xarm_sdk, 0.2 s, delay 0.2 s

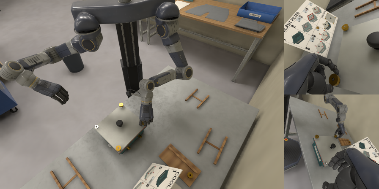R 266 -436 322, 0 -1 -100, 26 97 -1, 40, tips 15 19 124, 21 74 126, 4 74 125, -13 75 122, -28 76 109. L 412 -19 126, 0 0 -100, -95 30 0, 5, tips -1 -33 124, 31 -60 125, 6 -44 69, -10 -42 62, -22 -40 56. Base. Camera 855 -88 916, -64 10 -76, 22 97 -5
right.set_servo_cartesian([266.5, -435.8, 321.6, -179.7, 0.0, 164.8])
right.set_gripper_position(352)
right.move_thumb(15.0, 19.2, 124.4)
right.move_index(21.3, 74.2, 125.6)
right.move_middle(4.3, 73.6, 125.4)
right.move_ring(-13.0, 74.7, 122.0)
right.move_little(-27.6, 76.1, 109.3)
left.set_servo_cartesian([411.8, -18.9, 126.3, -179.8, 0.0, -107.6])
left.set_gripper_position(40)
left.move_thumb(-1.1, -32.6, 124.1)
left.move_index(31.0, -60.2, 125.2)
left.move_middle(6.2, -44.2, 69.5)
left.move_ring(-10.1, -42.0, 61.6)
left.move_little(-21.7, -40.4, 55.7)
base.move(0.0, 0.0, 0.0)

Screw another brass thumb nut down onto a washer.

right.set_servo_cartesian([266.6, -435.8, 321.6, -179.7, 0.0, 164.8])
right.move_thumb(15.2, 19.0, 124.4)
right.move_index(21.3, 73.7, 125.6)
right.move_middle(4.3, 73.5, 125.3)
right.move_little(-28.0, 76.6, 109.3)
left.set_servo_cartesian([411.7, -19.0, 126.0, -179.9, 0.0, -107.7])
left.set_gripper_position(167)
left.move_thumb(13.7, -22.7, 124.2)
left.move_index(17.3, -70.2, 125.3)
left.move_middle(6.2, -44.3, 69.1)
left.move_ring(-10.2, -42.0, 61.7)
left.move_little(-20.9, -40.5, 55.0)
